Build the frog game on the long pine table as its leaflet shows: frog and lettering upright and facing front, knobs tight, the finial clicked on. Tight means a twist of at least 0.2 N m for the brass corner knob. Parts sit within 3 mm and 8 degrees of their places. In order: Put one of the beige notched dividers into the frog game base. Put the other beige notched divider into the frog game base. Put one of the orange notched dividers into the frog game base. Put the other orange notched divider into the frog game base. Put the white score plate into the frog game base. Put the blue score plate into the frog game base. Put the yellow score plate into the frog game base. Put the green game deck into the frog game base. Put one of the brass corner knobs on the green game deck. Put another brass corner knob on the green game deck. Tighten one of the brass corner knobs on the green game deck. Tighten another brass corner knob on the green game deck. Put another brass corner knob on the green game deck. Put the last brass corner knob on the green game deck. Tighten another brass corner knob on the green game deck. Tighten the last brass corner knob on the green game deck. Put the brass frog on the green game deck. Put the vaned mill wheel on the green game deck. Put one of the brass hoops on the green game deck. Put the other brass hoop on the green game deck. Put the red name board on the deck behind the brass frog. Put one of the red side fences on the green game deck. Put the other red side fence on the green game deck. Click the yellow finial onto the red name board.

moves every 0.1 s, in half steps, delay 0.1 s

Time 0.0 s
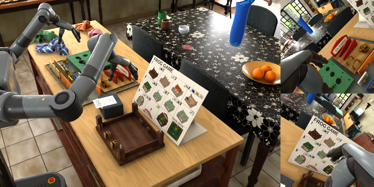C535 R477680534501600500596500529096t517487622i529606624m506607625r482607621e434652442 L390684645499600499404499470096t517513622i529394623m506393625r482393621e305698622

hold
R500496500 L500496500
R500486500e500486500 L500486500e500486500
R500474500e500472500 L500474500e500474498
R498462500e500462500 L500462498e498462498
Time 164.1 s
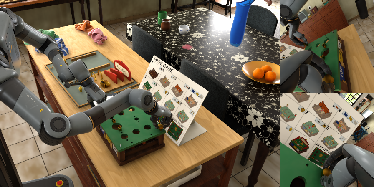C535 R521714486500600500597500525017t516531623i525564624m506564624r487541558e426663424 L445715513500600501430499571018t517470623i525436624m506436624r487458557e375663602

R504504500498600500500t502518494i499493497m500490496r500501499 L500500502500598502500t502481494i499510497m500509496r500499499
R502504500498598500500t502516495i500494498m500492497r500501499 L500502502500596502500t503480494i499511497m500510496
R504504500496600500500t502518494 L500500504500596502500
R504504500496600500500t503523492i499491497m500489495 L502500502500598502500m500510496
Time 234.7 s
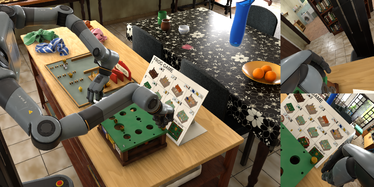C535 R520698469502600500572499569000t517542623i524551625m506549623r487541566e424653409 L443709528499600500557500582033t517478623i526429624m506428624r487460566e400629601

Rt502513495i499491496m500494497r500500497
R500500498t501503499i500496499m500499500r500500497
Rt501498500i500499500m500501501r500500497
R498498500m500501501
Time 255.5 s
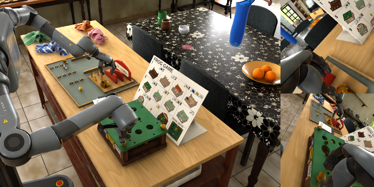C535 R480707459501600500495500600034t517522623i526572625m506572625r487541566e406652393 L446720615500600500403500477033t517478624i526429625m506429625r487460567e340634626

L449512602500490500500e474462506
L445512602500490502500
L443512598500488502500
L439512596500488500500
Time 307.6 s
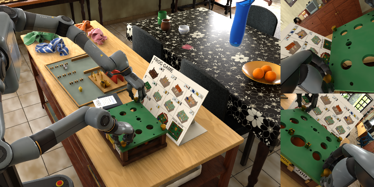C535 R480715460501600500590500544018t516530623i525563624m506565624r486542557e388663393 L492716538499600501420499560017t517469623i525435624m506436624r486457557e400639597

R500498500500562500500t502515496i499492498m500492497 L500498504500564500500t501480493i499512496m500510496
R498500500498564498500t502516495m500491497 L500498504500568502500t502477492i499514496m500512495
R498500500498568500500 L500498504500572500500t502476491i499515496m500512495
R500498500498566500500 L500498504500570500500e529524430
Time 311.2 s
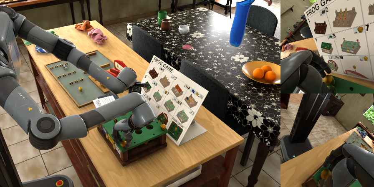C535 R480715459501600500424501565032t517523624i526571625m506571624r487540567e425650407 L493715538500600501481501402032t516477623i526429625m506429625r487460567e407653553

hold
hold
L498500500
hold
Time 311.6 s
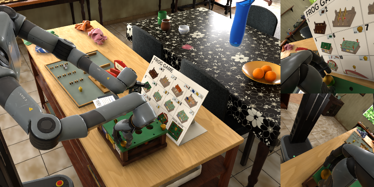C535 R480715459501600500424501565032t517523624i526571625m506571624r487540567e425650407 L493715538500600501481501402032t516477623i526429625m506429625r487460567e407653553

hold
Rt500501500i500498500 Li500501500m500501500
Rt500505500i499494500m500496500 Lt500496500i500505500m500505500
Lm500505500
Rt500505500i499494500m500496500 Li500505500m500505500
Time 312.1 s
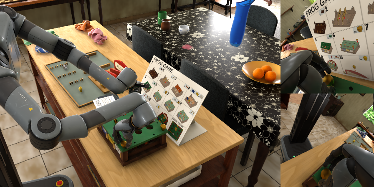C535 R480715459501600500424501565027t517525624i525568625m506569624r487540567e425650407 L493716538500600501480501402027t517475623i525432625m506431625r487460567e407653553

Rt500504500m500496500 Lt500497500i500504500m500505500
Rt500500499i500499500m500500501 Lt500497500
Rt501510497i500495498m500496498r500500499 Lt500497500i500501500m500502500
Rt501518494i499490497m500493497r500500497 Lt501493498i500505498m500504498r500500499
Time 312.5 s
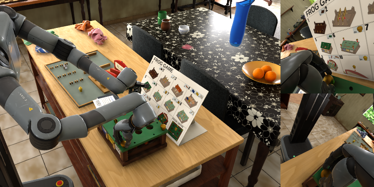C535 R480715459501600500424501565021t517528623i525564625m506566624r487540567e425650407 L493715538500600501480501402021t516473623i525435625m506436625r487460567e407653553

Rt502523493i499488496m500490496 Lt502480493i499511496m500510495r500500497
Rt502524492i499488496m500491496r500500497 Lt503472489i499516494m500514493
R500498502500502500500i499487495m500490496r500500497 L500500500500502500500t503472489i499515495r500500497
R498500502500534500500i499487496r500500497 L500498502500530500500t504472489i499516495m500514494r500500497e491510547
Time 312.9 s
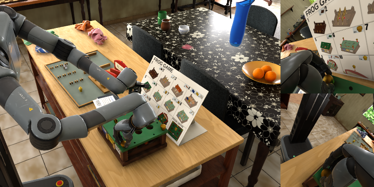C535 R480715459501600500424501565017t517530623i525563624m506564624r487540563e425650407 L493716537499600501480501402017t516470623i525437624m506437624r487460564e407654553

R498500502500578500500t503521493i499488496m500491497r500500497 L500498500500572498500i499515495r500500497
R496500502500602500500t503523492i499487496m500490496r500500497 L498498500500594498500t504475490i499514495m500513494r500500497
R498500502500610498500 L498500500498600500500t504477492i499512496m500511495r500500497e468500613
R498500500500608498500r500501498 L498500500500598502500t503481494i499511497m500510496
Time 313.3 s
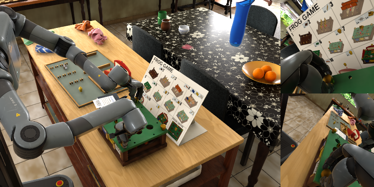C535 R480715459501600499484502599017t516530623i525563624m506564624r487540559e411649394 L492716537500600501426501433017t516470623i525437624m506437624r487460560e402657576

R498502500500602500500t503522492i499488496r500501498 L498500500500594500500t503483495i499509497m500508497r500499497
R498502502500598500500t503520493i499489496m500492497e432512469 L498500502498590500500t502485495
R498502502500594498500t503519494i499490497r500501499e429540487 L498500502498586500500t501486496i499509497m500507497e484466561
R498500502502594498500t503518495m500493498 L498498502500586500500r500499499
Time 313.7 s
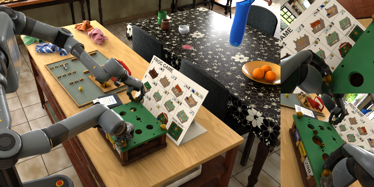C535 R480715460500600499556501583017t516530623i525563624m506564624r487541557e397651387 L492716538500600501400500496017t517470623i525436624m506437624r487459557e397652592

R498500502500594498500r500501499e436580529 L498498502500584502500t501483495i499511497m500509497r500498499
R500500502500594498500t503517495 L496500502498586502500t502481494m500509496
R500500500500588498500t503515495i499491497m500493497 L496500502498580500500t502480493i499512496m500510496
R500500500498578498500t503513496i499492498m500494498 L498500504498570500500t502481494
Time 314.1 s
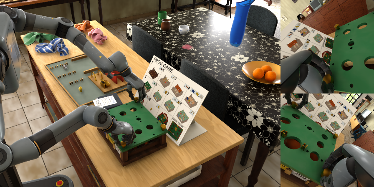C535 R480715460500600501596499528018t517530623i525563625m506565624r486542556e385668397 L492716538500600501417499556017t517470623i525436625m506437624r486457556e400640597

R500500500498572500500t503512497m500495498 L500498504500564502500t502483494i499511496m500509496
R498500500498550500500t502513496 L500498504502566502500
R498500500496520500500i499491497m500494498 L500498504500568500500
R498500500498506500500 L500498504500568500500t501481493i499513496m500510496e524526440
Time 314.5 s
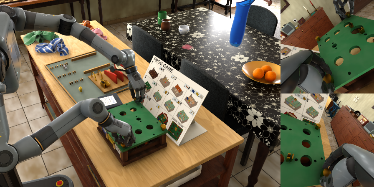C535 R480715460501600500600499492018t517530623i525564625m506565624r486542556e384676405 L492716538500600501449499586017t518470623i525435624m506437624r486457556e404637593

L498498502500544500500t501479493i499514496m500511496
L498498502498516502500t501478492m500511495
Rt502516495i499490497m500493497 L498498502500504502500
Lt502480493i499513496
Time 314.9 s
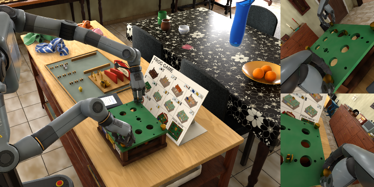C535 R480715460501600500600499491018t517530623i525563625m506565624r486542556e384677406 L492716538500600500473500596017t517470623i525436624m506437624r486457556e407641584

Rt502513496i499492497m500494497 Lt501484495i499510497m500508497
R498500500500496500500t501505499i500497499m500498499 L498498502500496500500t500494499i500504499m500503499
R498500500500494500500t500499500i500501500m500501500 L498498502500494500500t500501500i500499500m500499500
R498500500500492500500t500499500i500501500 L498498502500490500500t500501500m500499500
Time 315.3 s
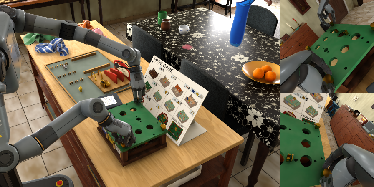C535 R480715460501600500600499493019t517530623i525564625m506565624r486542556e384677406 L492716538500600500472500596018t517471623i525435625m506436624r486457556e407641584

R498500500500486500500t500498500i500502500m500502500 L498500502500486500500t500502500i500498500m500499500
R498500500500470500500t500498500i500502500m500502500 L498500502500472500500t500502500i500498500m500499500
R498500498500454500500t500495500i501506500m500505500r500500501 L500500502502454500500t500505500i500496500m500495500r500501501
R498498498500440500500t500495500m500505500r500499505 L500500500502440500500i500496499m500494499r500501505
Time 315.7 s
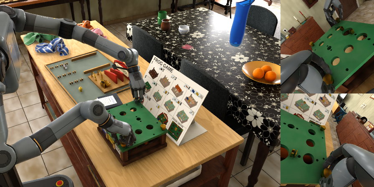C535 R480715460501600499599499516025t517527623i525568625m506569624r486542556e384672400 L492716539499600501451499587025t517473623i526431625m506433625r486457556e404640591

R498498498500430500500m500503500r500498507 L498500498500434500500i500497499r500503506e473502538
R500498498500428500500i500501500r500498507 L498498496498434498500t500502501i500498500m500498500r500502507
R502500500502424502500r500499505 L498500496498430498500i500500501r500501505
R502500500502420502500r500500503 L500500496500426498500r500500504
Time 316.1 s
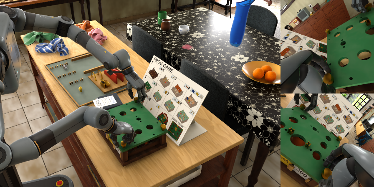C535 R479715460501600499576500565032t517523623i526571625m506572624r487540564e391657389 L491716538499600501414499551033t516477624i526428625m506428624r487460564e398643597

R502498496500418502500r500500502 L502502496500422498500i500501500
R502498496500416500500 L502500498500418498500
R502498498502410502500r500500501 L502500498500416498500r500500501
R502496500502402502500 L502500498502408500500
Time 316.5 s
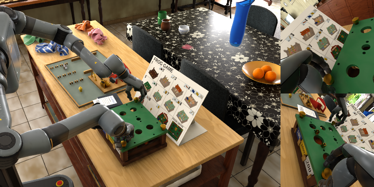C535 R480715459501600498521502598032t517523623i526571625m506572624r487540566e404647389 L492716538500600500400500493032t516478624i526429625m506428625r487460566e396654591

R502496502502394502500 L504502498502400500500e525528422
R502498502502390502500 L504502498502398500500
R502498502500392502500 L502500500502396500500
R502498502500426502500 L500500500500396502500
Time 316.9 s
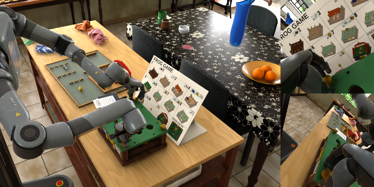C535 R480715459502600500452501588032t517523623i526571625m506572624r487540567e416649397 L493716537500600500426500432032t516478624i526429625m506428625r487460567e400658578

R500498500498470502500 L500500500500400502500e540472377
R498498498498494502500 L496498496502432502500
L494498496
hold
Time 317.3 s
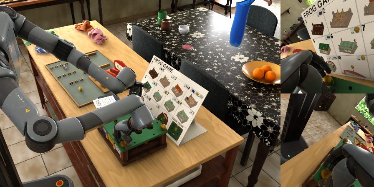C535 R480715459501600500433500575032t517523623i526571625m506572624r487540567e423649404 L493716537500600500478500403032t516478624i526429625m506428625r487460567e407655554

hold
hold
hold
L500498496
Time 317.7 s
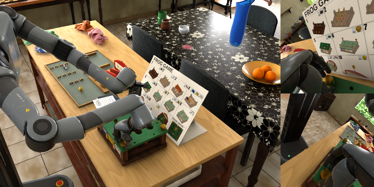C535 R480715459501600500433501575032t517523623i526571625m506572624r487540567e423649404 L493716538500600500477500403032t516478624i526429625m506428625r487460567e407655554

R498500500
L500500500500498500500
hold
hold
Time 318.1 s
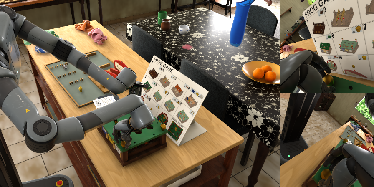C535 R480715459501600500433501575032t517523623i526571625m506572624r487540567e423650404 L493716538500600501478500402032t516478624i526429625m506428625r487460567e407654554

hold
Rt500503501i500495500m500497501 Lt500494500i500504500m500504500
Rt500504501m500496501 Li500505500m500505500
Rt500504500i499494500m500496500 Lt500494500m500505500
Rt500505500i500495500m500494500 Lt500496500i500505500m500505500
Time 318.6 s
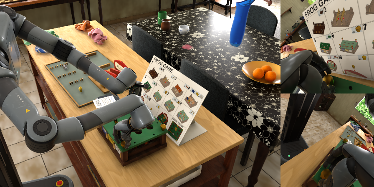C535 R480715459501600500433500575026t517526624i525567625m506569625r487540567e423650404 L493716537500600501478500402024t516473624i525433625m506432625r487460567e407654554

Rt500503499i500498499m500498499 Lt501494498i500502499m500502499
R500500500t501513496i500495498m500494498r500500498 Lt502483495i499507498m500506497r500500497
Rt502522493i499490497m500491496r500500497 Lt503474490i499511496m500511495
Rt503528490i499487496m500488495 Lt503472489i499513496m500512495r500500497
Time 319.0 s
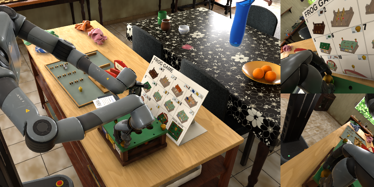C535 R480715459501600500434500575019t517530623i525564624m506565624r487540566e423650404 L493716537500600500478500402018t517470623i525435624m506435624r487460565e407654553

R498498502500514500500t503528489i499486495m500487494r500500497 L500498502500516500500t504470487i499514495m500513494r500500497
R498498502500552500500t503528489i499486495m500486494r500500497 L500498502500558500500t504470487i499515495m500515494r500500497
R498500502498586498500t503526490m500487495 L500498502500592500500t504472488m500514494r500500497
R498500504498598498500i499487496r500500497 L498498502500606498500t504473489i499513496m500513495r500500497e464510623
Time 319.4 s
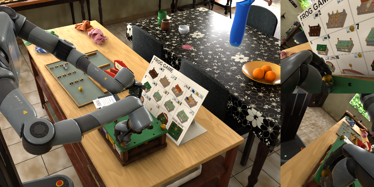C535 R480715459500600499456501590017t517531623i525563624m506565624r487540562e416649398 L493716537499600501451500413016t516469623i525436624m506435624r487460561e403659567

R498500502500600498500t503524491i499488496 L498498502500608500500t504475490i499512496m500512495
R500500500500600498500t503522492i499490497m500489496r500501497 L498498504500606500500t504477492i499511497m500511496r500499497
R500500502500598500500t503518494i499492498m500491497e434504467 L498498504498606500500t503480493i499509497m500509496e474470586
R500500502502594498500t503516495i499492498m500492497r500501498e431536487 L500498504498602500500t502481494m500508497
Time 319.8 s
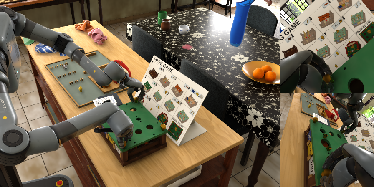C535 R480715459501600498521501598017t516531623i525562624m506565624r487541559e405646389 L492716537500600501406500466017t517469623i525436624m506436624r487459559e397657584

R500500502502592498500t502514496i499493498m500493498r500501498e430558503 L500498504498600500500t501484495i499508498r500499499
R500500502500582498500t502512496i500494498m500494498 L500498504500588500500m500507498
R500500502498572498500t502511497r500501499 L500498504500576500500t501482495r500499499
R500500500498568498500i500495498 L500498504498572500500t501482494i499509497m500508497
